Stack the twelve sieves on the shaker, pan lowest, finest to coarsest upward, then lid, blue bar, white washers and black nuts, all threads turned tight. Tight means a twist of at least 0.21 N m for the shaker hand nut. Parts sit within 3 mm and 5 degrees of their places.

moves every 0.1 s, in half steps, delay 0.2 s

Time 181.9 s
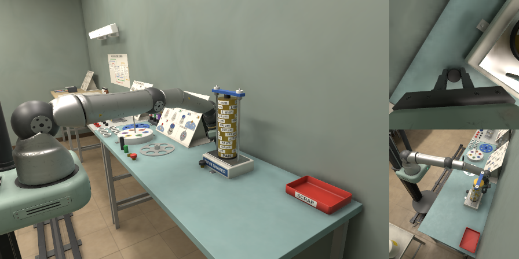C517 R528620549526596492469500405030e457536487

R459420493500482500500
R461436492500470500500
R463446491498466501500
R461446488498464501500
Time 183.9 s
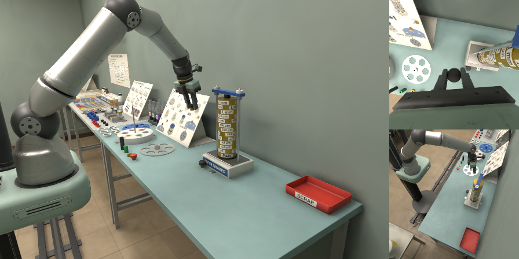C517 R496557532517596522581500441030e450472441

R528444481498462501500
R537442480500462500500
R543440481500464500500e526522478
R545438484500464500500
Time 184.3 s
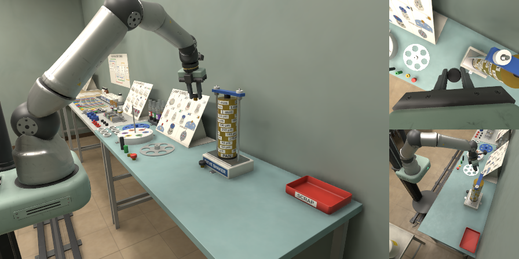C517 R502544528510596526594500466030e453474434

R544444487500464500500
R542452494500464500500
R542464501500468500500
R542472505500474500500
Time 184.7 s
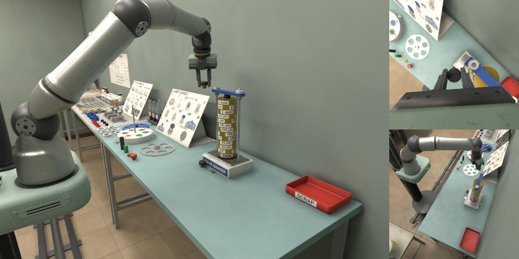C517 R511532525502596527600500493030e459480434

R538486510500484500500
R531500513
R519512511
R508516504
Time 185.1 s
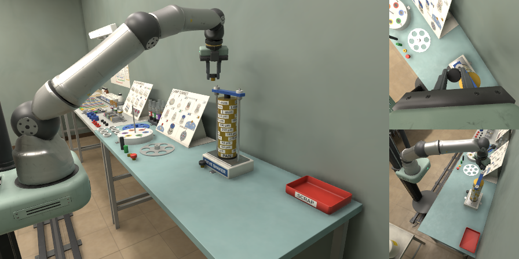C517 R519528527498596527600501506030e463488443

R503512501
hold
hold
hold
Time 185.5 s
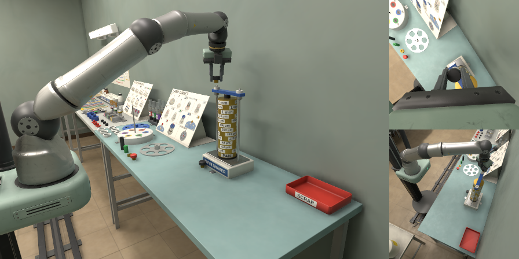C517 R521531528498596527600500506030e464489443

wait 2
R500504500
R500508500
R502510499
R502508499
R500508500
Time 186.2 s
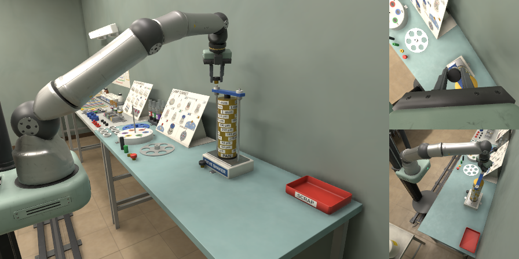C517 R521532528498596527600500506030e464489443

R500508500
R498504501
hold
hold
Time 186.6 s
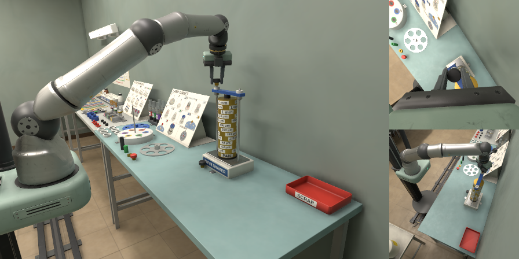C517 R521533528498596527600500505030e465489443

R500504500500516500500
R500504500500532500500
R500504500500538500500
R500504500500540500500e490484492
R500504500500540500500
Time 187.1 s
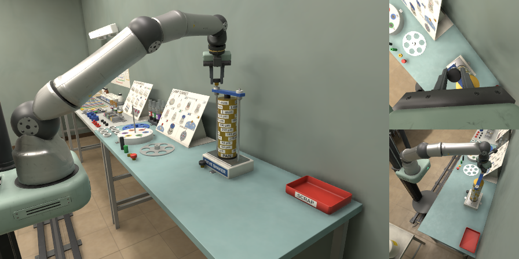C517 R521533528504596527599500487030e463486441

R500504500500540500500
R500504500500540500500
R500504500500540500500
R500504500500538500500
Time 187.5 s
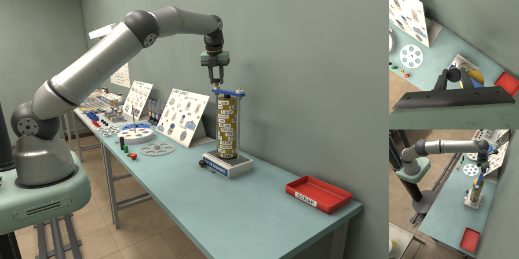C517 R522533527512596525591500458030e460482441

R500504500500538500500
R500504500500540500500
R500504500500540500500
R500504500500540500500
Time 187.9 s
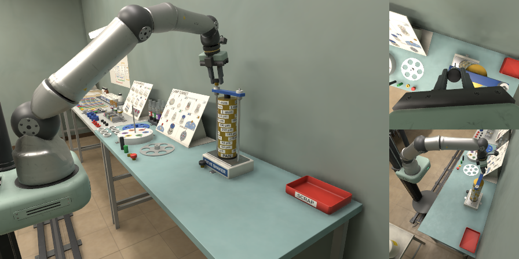C517 R522533527518596521577500436030e456479443

R500504500500540500500
R499504498500540500500e492496513
R499504498500538500500
R499504498500538500500
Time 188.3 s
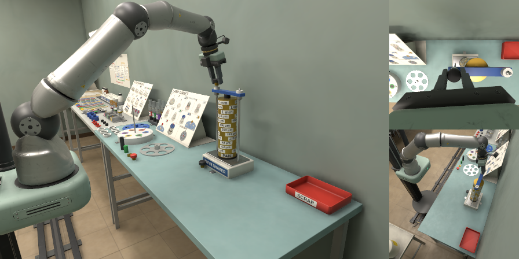C517 R522533527523596515555500416030e454478446

R499504498500540500500
R499504498500540500500
R499504498500540500500
R499504498500540500500
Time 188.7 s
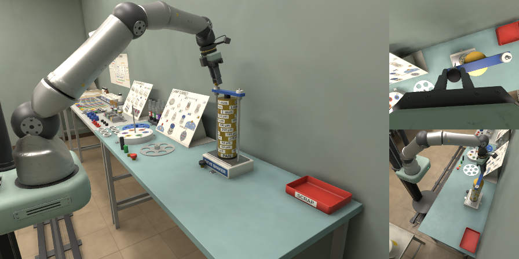C517 R522533527527596508529500404030e452477451

R499504498500540500500
R499504498500540500500
R499504498500540500500
R499502498500540500500
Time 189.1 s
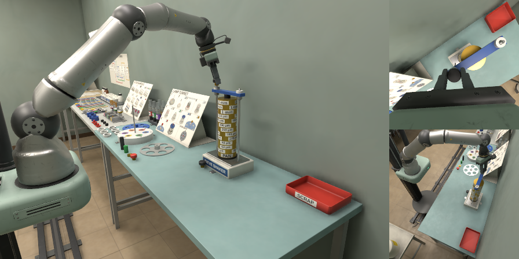C517 R523533526528596500499500400030e450479456

R497502499500536500500
R497502499500522500500
hold
R498502501500502500500
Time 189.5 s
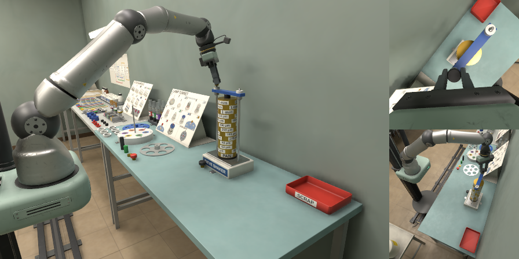C517 R522533526527596492473500404030e450481460

hold
R500500500500500500500
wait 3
R500500500500500500511
hold
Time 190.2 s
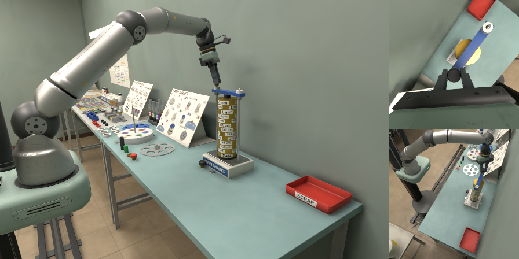C517 R522533526527596492471500404030e450481460

hold
hold
hold
R498502501503500512500
R494506502508500526500
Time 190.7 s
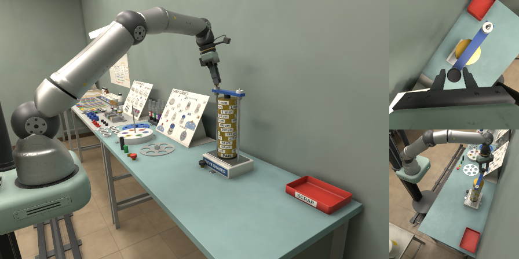C517 R522533526527596492471500404041e450481460

R494508502511500534500
R494504502511498534500
R497502502505464526500
R500502500501422512500
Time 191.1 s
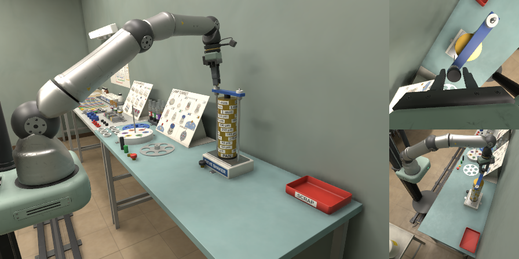C517 R521534526505600499472500404041e456490463

R497500499498402501500
R499500498499398498500
R500500500500396500500
R500500500500396500500
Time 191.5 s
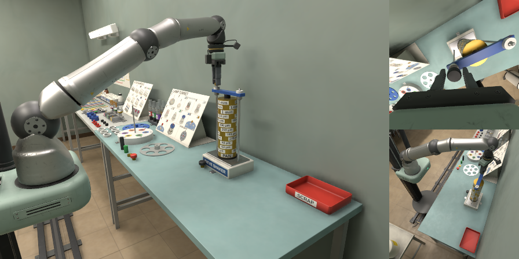C517 R521534526500600500538499407041e458493463

R500500500500396500500
R500500500500396500500
R503502501500396500500e509510496
R500500500500396500500
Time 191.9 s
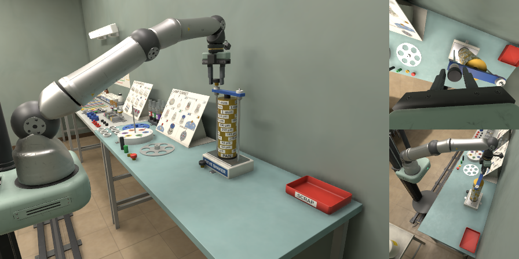C517 R521534526500600500596500471041e459494462

R500500500500396500500
R498498501500396500500
R500500500500396500500
R500502500500396500500
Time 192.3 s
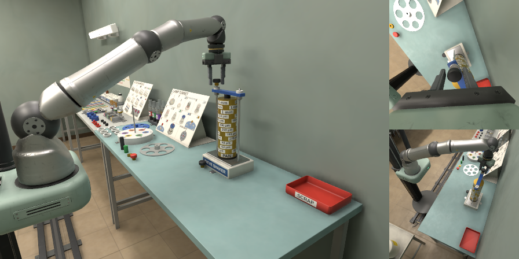C517 R521534526500600500588500547041e461495462

R500500500499396498500
R500500500500400500500e508508497
R500500500500432500500
R502500499500474500500
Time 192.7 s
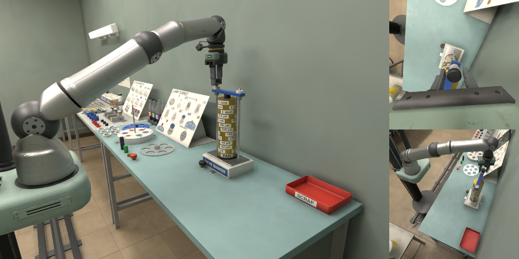C517 R521534526500600500539500592041e462496461

hold
R500500500500500500500
R500500500500500500460
R500500500
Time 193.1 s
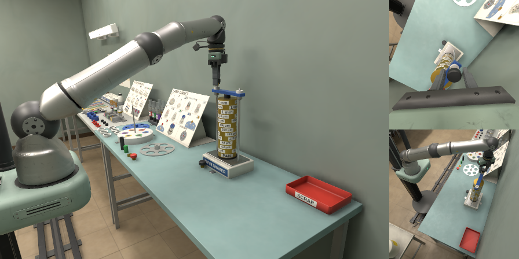C517 R521534526500600500527500596041e462497461

hold
hold
R500500500500504500500
R500500500500538500500
R500500500500580500500
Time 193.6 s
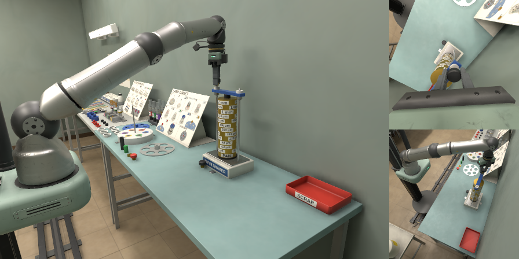C517 R521534526500600500528500596030e462497461

R500500500500602500500
R500500500500606500500
R500500500500608500500
R500500500500608500500e497498499
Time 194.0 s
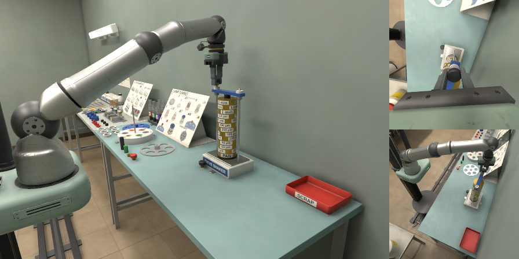C517 R521534526500600500577500564030e461496462

R500500500500608500500
R499500498500608500500
R499500498500610500500
R499500498500610500500
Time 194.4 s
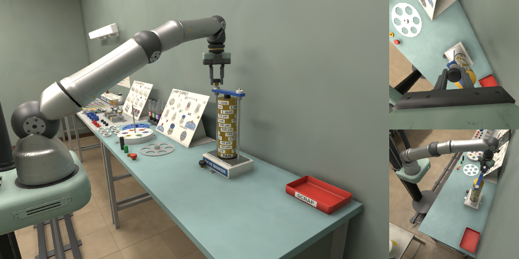C517 R521534526500600500599500487030e460495462

R497500499500608500500
R497500499500608500500
R497500499500608500500e498498501
R497500499500608500500
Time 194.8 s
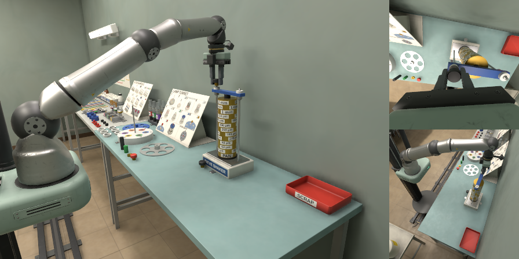C517 R521534526500600500549500413030e458493463

R497500499500610500500
R497500499500610500500
R498500501500608500500
R498500501500608500500
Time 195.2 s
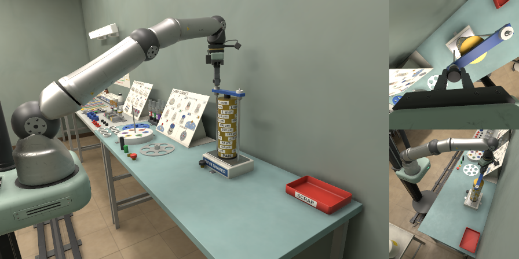C517 R521535526500600500479500402030e457493464

R498500501500608500500
R498500501500608500500
R498500501500608500500
R498500501500608500500e497496499
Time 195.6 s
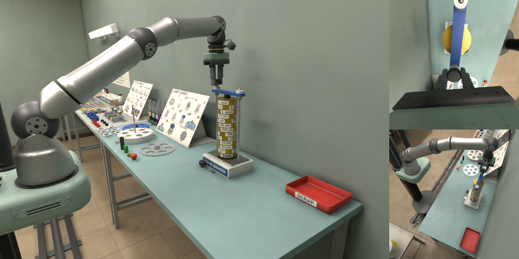C517 R521535526500600500409500458030e456492466

R498500501500608500500
R498500501500606500511
R498500501500572500500
hold
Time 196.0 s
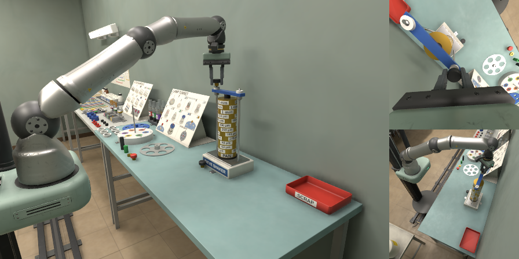C517 R521535526500600500407500537041e455491466

R502500499500468500500
R502500499500420500500
R500500500500396500500
R500500500500390500500
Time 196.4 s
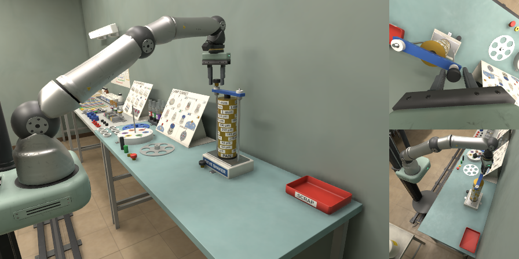C517 R521535526500600500405500530041e455492466

R500500500500392500500
R502500499500392500500
R500500500500392500500e511506491
R500500500500392500500
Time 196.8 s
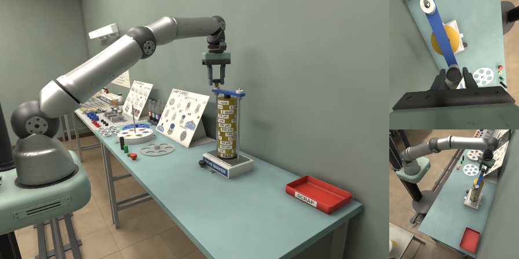C517 R521535526500600500413500451041e456492465

R500502500500392500500
R500500500500390500500
R500500500500392500500
R500500500500392500500
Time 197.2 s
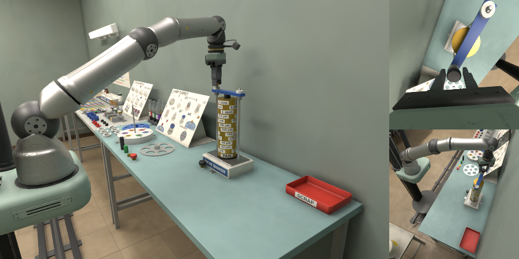C517 R521535526500600500477500403041e458493464

R500500500500392500500
R500500500499392498500
R500500500500392500500
R500500500498390501500e508514497
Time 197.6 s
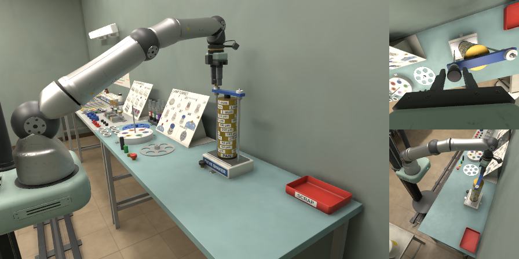C517 R521535526500600500555500417041e459493463

R500502500498390501500
R500500500500392500500
R500498500500392500500
R500500500500392500500
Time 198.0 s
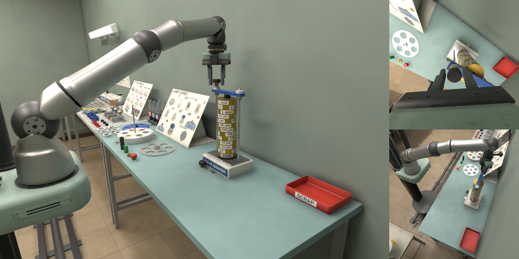C517 R521535526500600500599500484041e460495462

R500502500500392500500
R500500500500392500500
R500500500500392500500
R498500501500394500500e509506492
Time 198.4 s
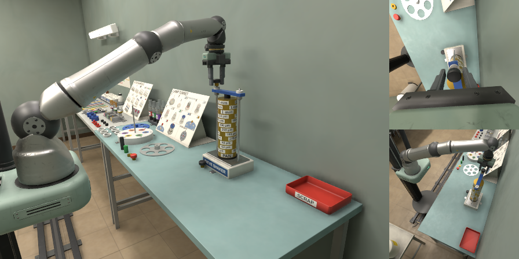C517 R521535526500600500572500569041e461496462

R499500498500428500500
R502500499500472500500
hold
hold
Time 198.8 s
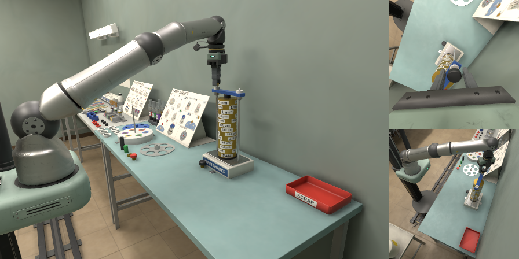C517 R521535526500600500527500596041e462497461

R500500500500500500460
hold
hold
R500500500
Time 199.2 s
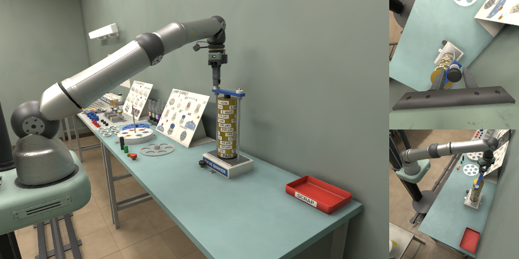C517 R521535526500600500527500596031e462497461

R500500500500504500500
R500500500500538500500
R500500500500580500500
R500500500500604500500
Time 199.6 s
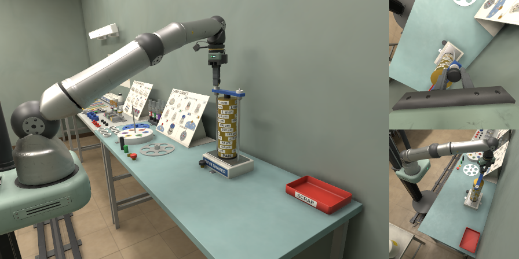C517 R521535526500600500538500593030e462497461

R500500500500608500500
R500500500500608500500
R500500500500610500500
R500500500499608498500
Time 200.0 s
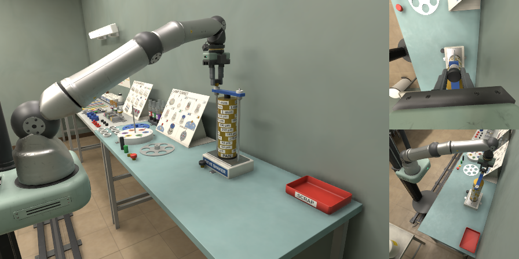C517 R521535526500600500596500528030e461496462

R499500498499608498500
R499500498500610500500e498496497
R499500498500608500500
R499500498499608498500
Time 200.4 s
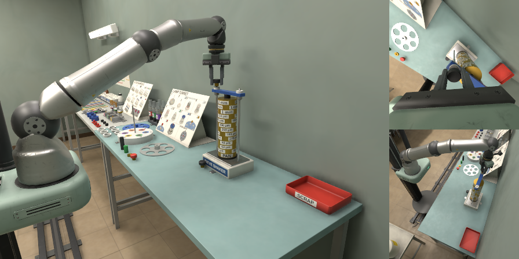C517 R521535526500600500585500448030e460495463

R497500499499608498500
R497500499500608500500
R497500499500608500500
R497500499500610500500
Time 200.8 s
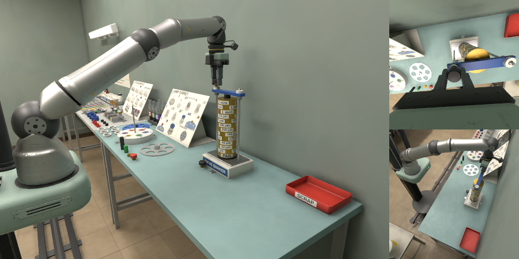C517 R521535526500600500531500405030e458493463

R497500499500608500500e498496501
R498500501500608500500
R498500501500608500500
R498500501500608500500
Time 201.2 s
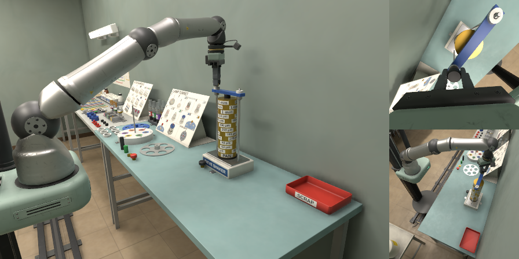C517 R521535526500600500442500419030e457493464

R498500501500608500500
R498500501500608500500
R498500501500608500500
R498500501500610500500
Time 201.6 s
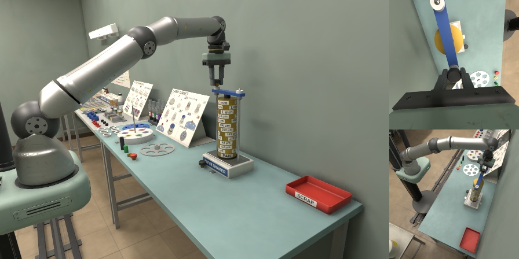C517 R521535526500600500401500487030e456492465

R498500501500606500511e499500503
R498500501500572500500
hold
R502500499500506500500
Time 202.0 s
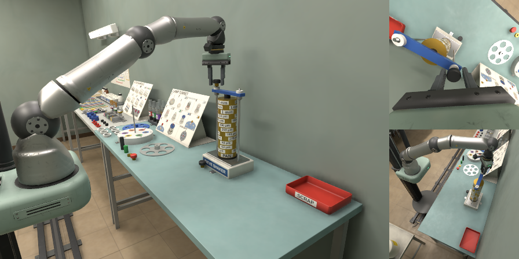C517 R521535526500600500411500546041e455491466

R502500499500498500500
R500500500500462500500
R500500500500418500500
R500500500500398500500
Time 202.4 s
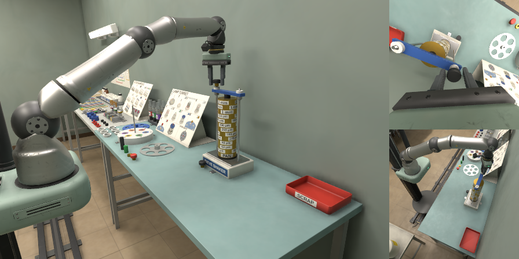C517 R521535526500600500407500538041e455491466

R500500500500392500500
R500500500500392500500
R500500500500392500500
R500500500500392500500
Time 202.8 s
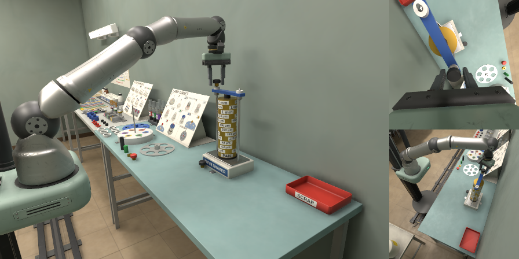C517 R521535526500600500408500460041e456492465

R500500500500390500500
R502502499500390500500
R500500500500392500500e510508493
R498500501500392500500
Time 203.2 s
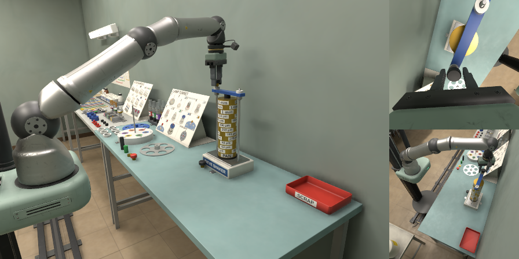C517 R521535526500600500467500406041e457492464

R500500500498392501500
R500500500497392499500
R500500500500392500500
R499500498500392500500
